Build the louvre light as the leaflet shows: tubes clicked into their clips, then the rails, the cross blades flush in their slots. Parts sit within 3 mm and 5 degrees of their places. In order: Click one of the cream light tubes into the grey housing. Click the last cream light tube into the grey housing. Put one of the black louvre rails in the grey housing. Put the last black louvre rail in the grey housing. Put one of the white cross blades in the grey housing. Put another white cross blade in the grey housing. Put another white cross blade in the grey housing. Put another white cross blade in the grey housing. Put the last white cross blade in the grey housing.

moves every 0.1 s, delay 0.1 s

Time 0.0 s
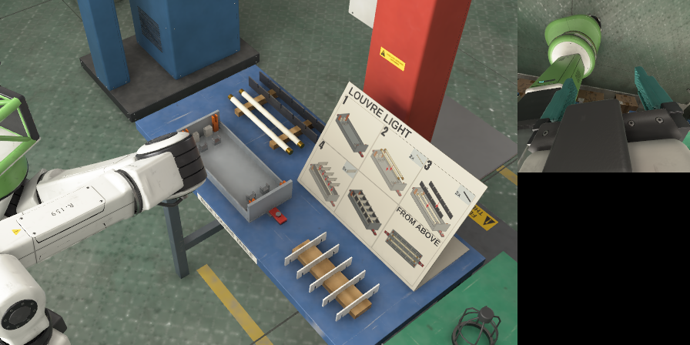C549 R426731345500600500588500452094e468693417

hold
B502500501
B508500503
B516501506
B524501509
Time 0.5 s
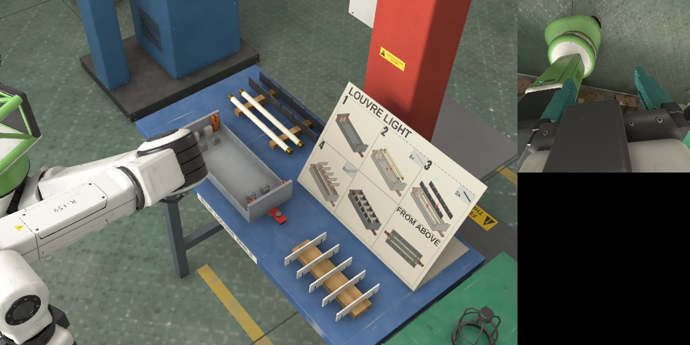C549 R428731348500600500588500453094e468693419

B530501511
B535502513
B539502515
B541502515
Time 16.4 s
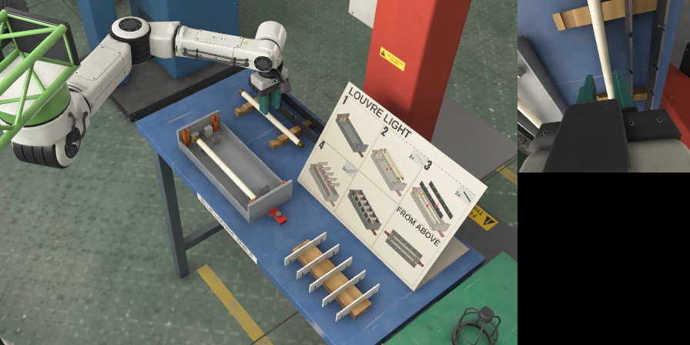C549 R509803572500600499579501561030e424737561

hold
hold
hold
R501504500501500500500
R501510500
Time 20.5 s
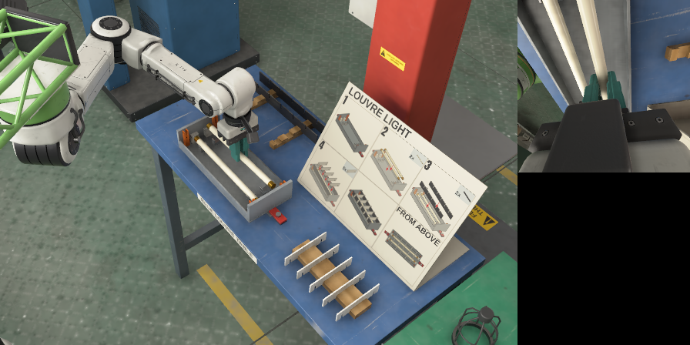C549 R489805528501600498579500561015e411739565

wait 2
R500501500500501500500
R500503500
R500505500
R500505500
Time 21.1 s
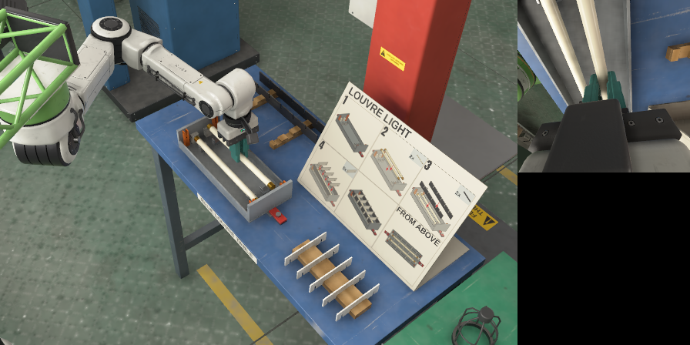C549 R489806528501600498580500560015e411739564

R499504500
R499503501
R499503501
R500505500
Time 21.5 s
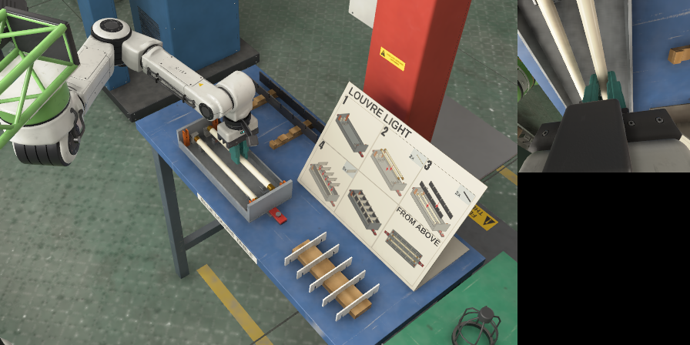C549 R489808528501600498580500560015e411740564

R500506500
R500507500501500501500
R500507499502500501500
R500507499502500501500
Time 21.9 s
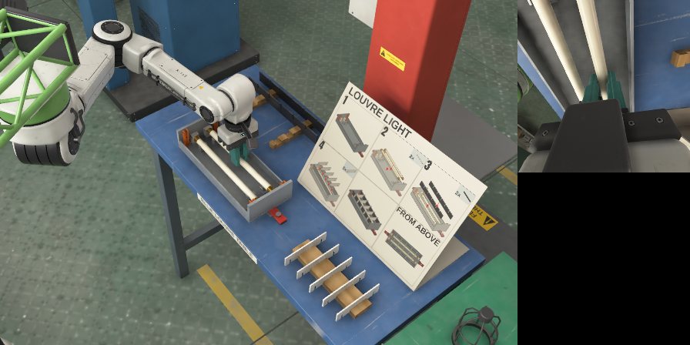C549 R489811528500600499580500560015e412742564

R500507500
R500506500
R500507500
R500509500
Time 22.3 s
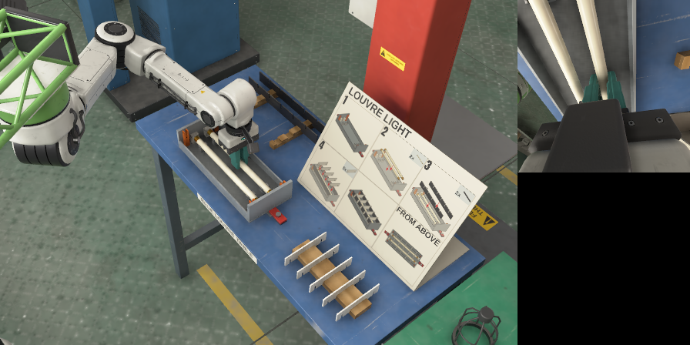C549 R489813528500600501580500560015e412742564

hold
hold
R500506500
R500503500
R500500500
R500497500
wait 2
R500498500500500500515
hold
R500499500
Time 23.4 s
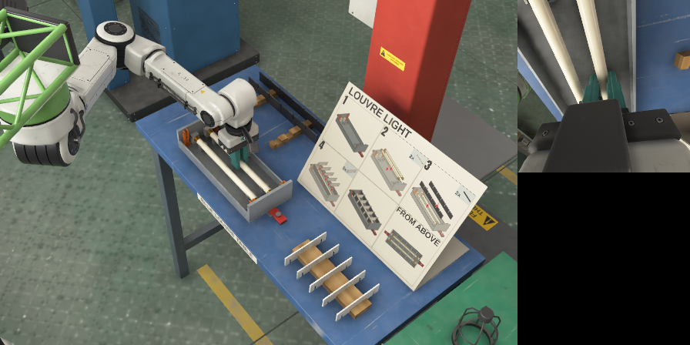C549 R489813528500600501580500560015e412742564

hold
hold
hold
hold
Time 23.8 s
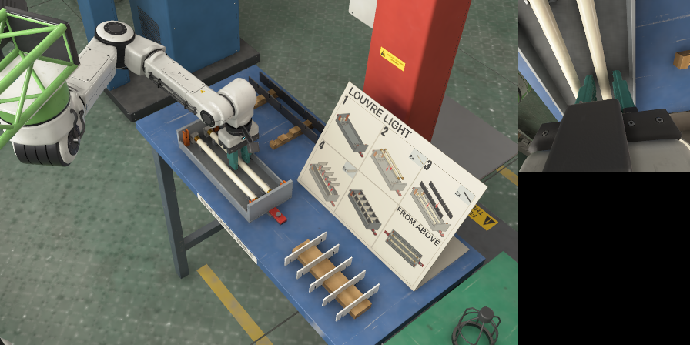C549 R489812528500600501580500560030e412742564

R500499500
R500490500
R501479501
R503470506
R507467513
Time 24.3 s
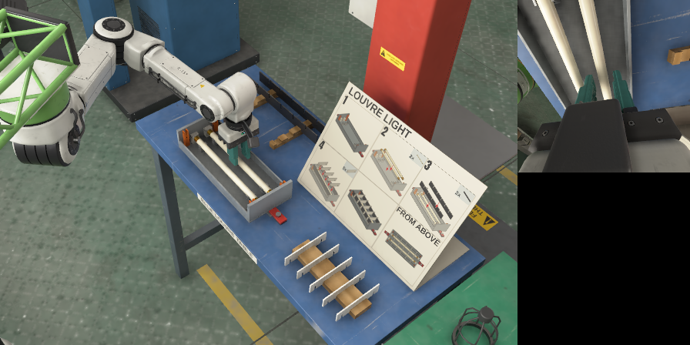C549 R490807528500600501580500560030e412739564

R514474526e503487500
R521485537e507495499
R524494543
R525498544
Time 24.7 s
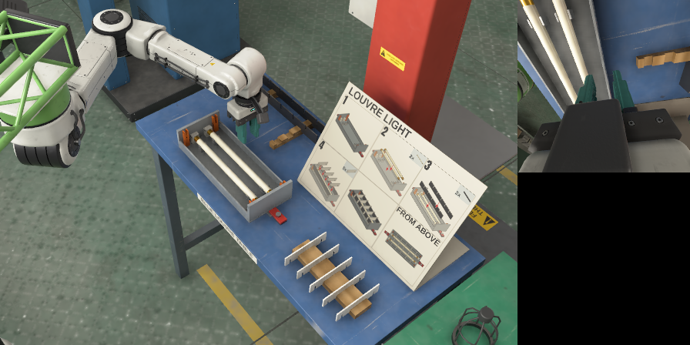C549 R496798541500600500580500560030e413734564

R525500545500500500500
R525500545
R525501545500500500500
R525502544
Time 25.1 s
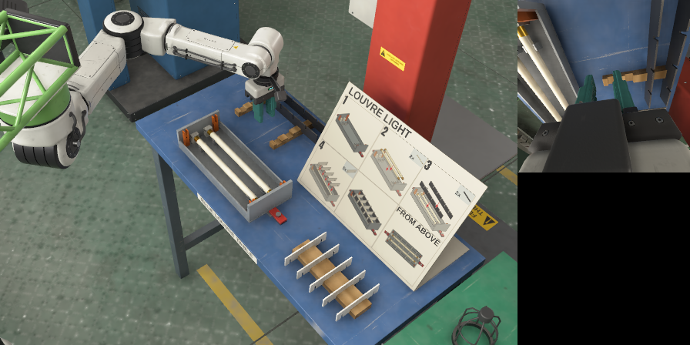C549 R507797559499600500580501560030e420733562

R523503541
R520504536
R514506525
R509506515
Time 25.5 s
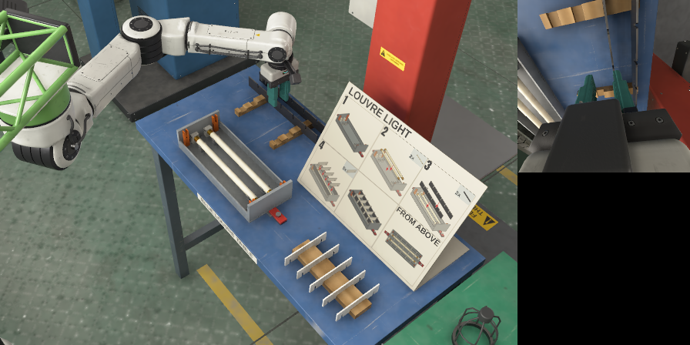C549 R516799576499600499580501560030e432734558

R504504507
hold
hold
hold
R500504500
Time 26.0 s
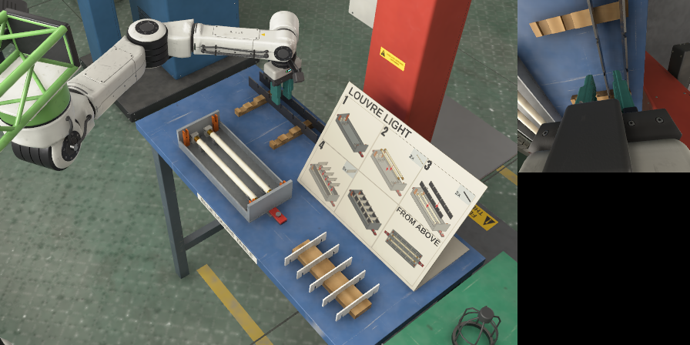C549 R518800578499600500580501560030e435736557

R501510500
R501517499500500499500
R500520499
R500518500
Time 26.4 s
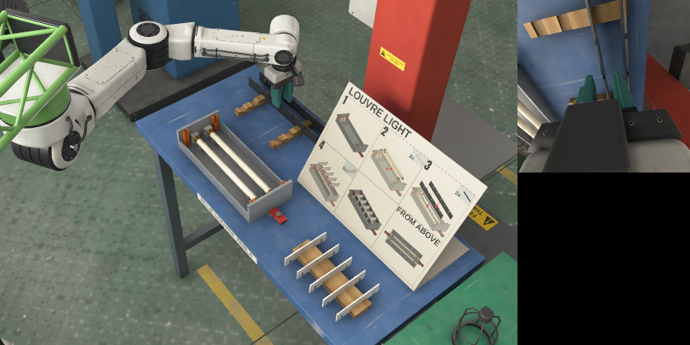C549 R518804578500600500580500560030e435738556

R500513500
R500507500
hold
hold
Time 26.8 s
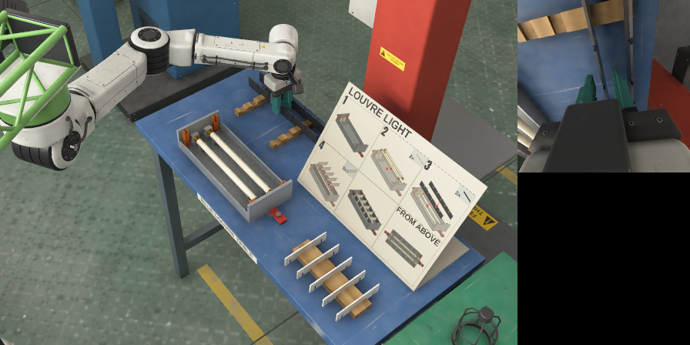C549 R518810578500600500580500560030e435741556

hold
R500499499501500500470
hold
R500500500
hold
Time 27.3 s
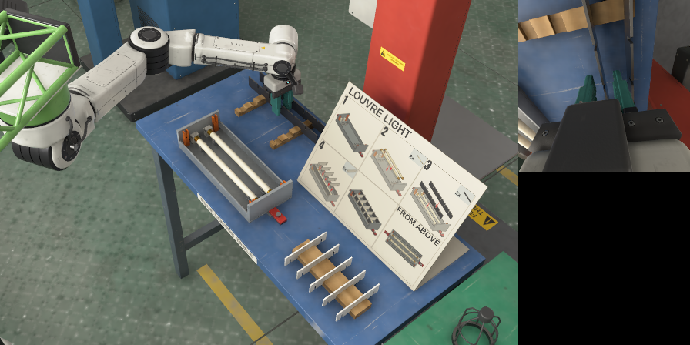C549 R518810578500600501580499560030e435741556

hold
hold
hold
hold
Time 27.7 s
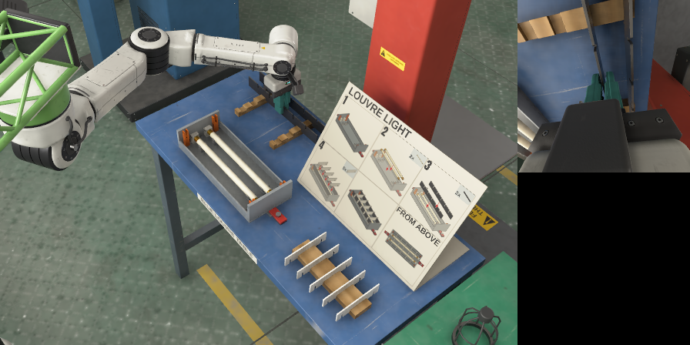C549 R518810578500600501580499560005e435741556

R500495500
R500489500
R498477497
R495465492
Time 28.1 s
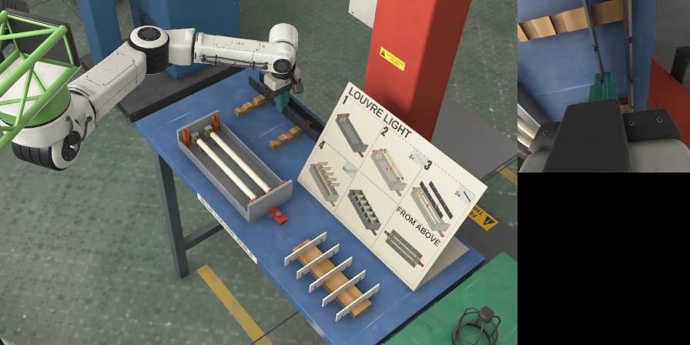C549 R518808578500600501580499560002e435740556

R488461482
R479468470499499500500
R472479460e466489512
R469488455498500500500e465497511
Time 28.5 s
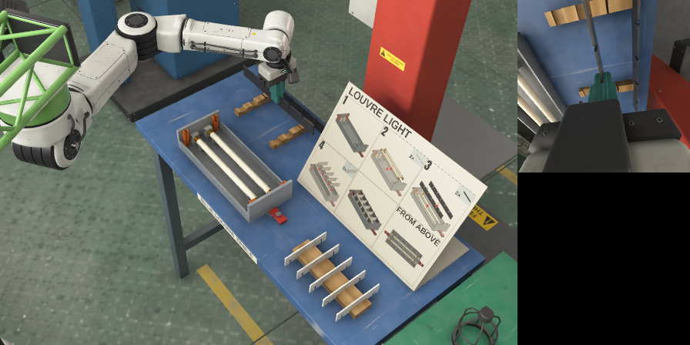C549 R513794571501600501579499561002e427732560

R468495453
R468499452
R468501452499500500500
R468500453
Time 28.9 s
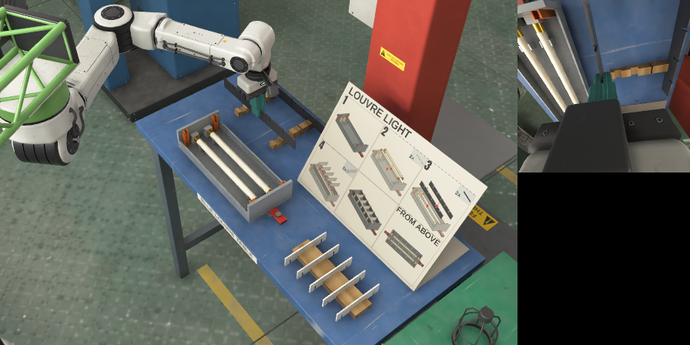C549 R500791552501600500580499561002e414730564

R468500453
R468500452
R469501454498500500500
R471502457
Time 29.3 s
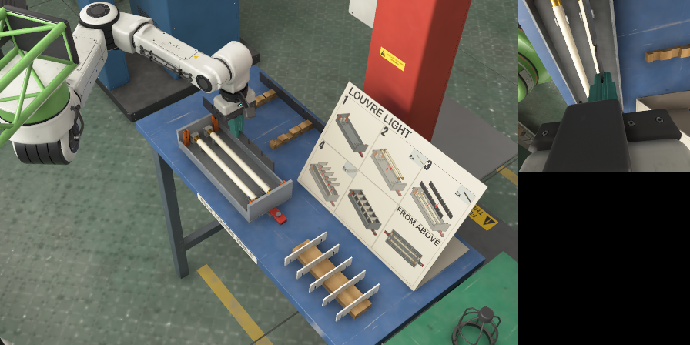C549 R486791532502600500580499561002e406730566

R477504464
R485507476
R492507488
hold
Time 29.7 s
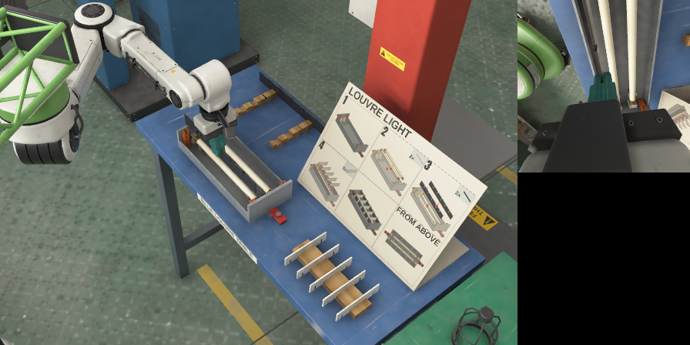C549 R476793518502600498580499561002e403731566

hold
hold
R500503500
R500506500
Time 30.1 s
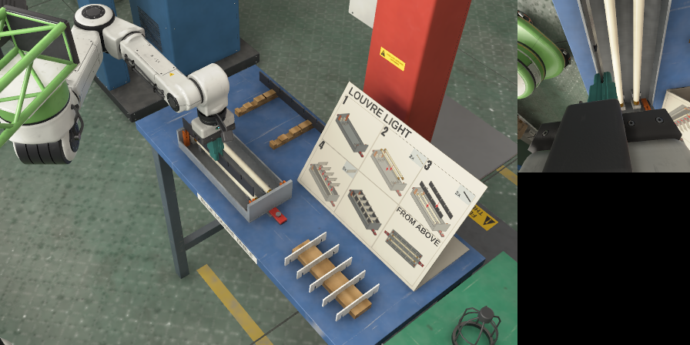C549 R475794517502600498579500561002e403731566

R500507500
R500506500
R500504500
R499503501
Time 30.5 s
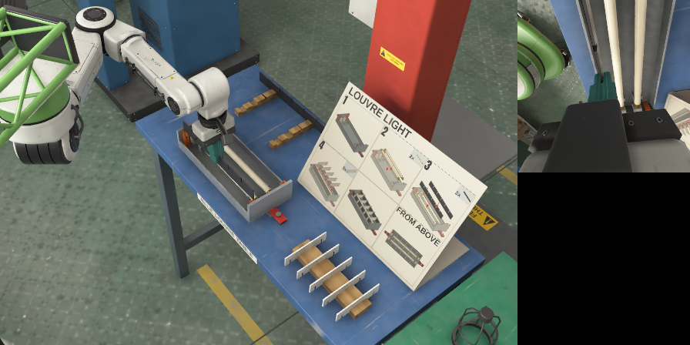C549 R475797517502600498579500561002e403733566

R499503501
R500505500
R500506500501500501500
R500507500502500501500
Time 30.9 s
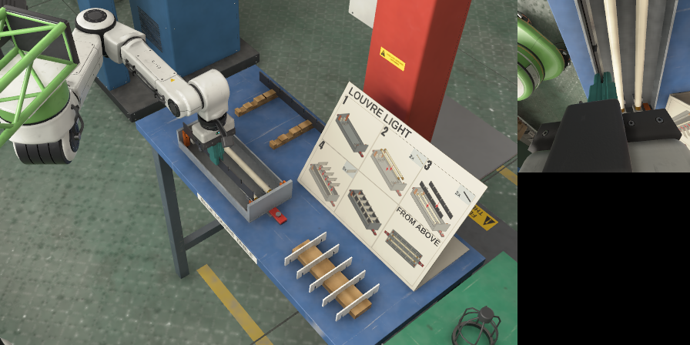C549 R475799518501600498579500561002e402734566

R500509500
R500510499501500501500
R500509499
R500507500
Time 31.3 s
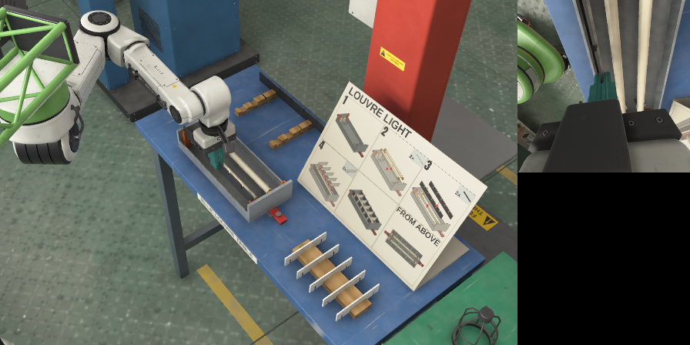C549 R475803517500600500580500561002e404736566

R500505500
R500504500
hold
hold
R500504500500500500520
R500503500
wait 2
